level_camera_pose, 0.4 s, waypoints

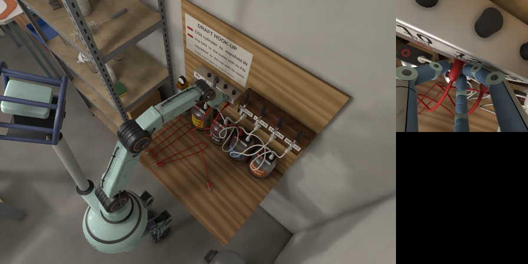R 113 1058 785, 38 83 40, 68 5 -73, 17, tips 0 -30 145, 9 5 148, -9 4 146. Base. Camera 1444, 0 87 49, 100 0 0
R528764446538583540568505427017t500500500i500500500m500500500 B500500500

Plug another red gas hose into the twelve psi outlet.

R518756435536584540568505427020t500499500i503499500
